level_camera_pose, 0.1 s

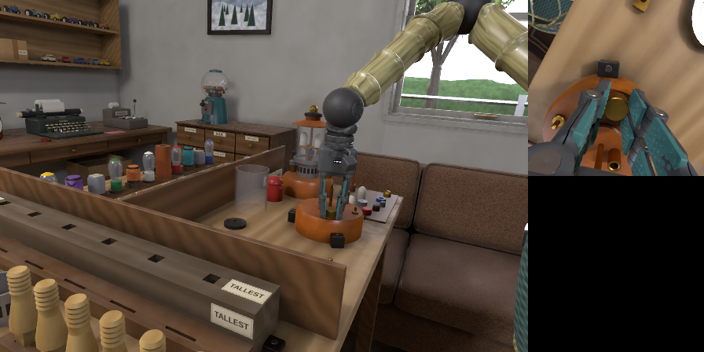R 173 281 767, 0 100 1, -99 0 15, 24. Camera 358, 1 27 96, 100 -5 0
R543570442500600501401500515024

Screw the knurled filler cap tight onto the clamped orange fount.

R543570442500600501420500560000
